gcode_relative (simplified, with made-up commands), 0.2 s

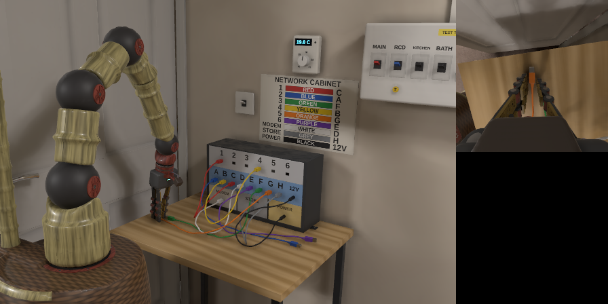R 537 147 23, 3 17 -98, 98 -19 0, 20. Camera -710 -880 678, 83 49 -25, 51 -86 1

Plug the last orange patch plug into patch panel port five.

G91 G1 X-0.4 Y-0.6 Z0.1 A0.0 B0.0 C0.0 S19.1
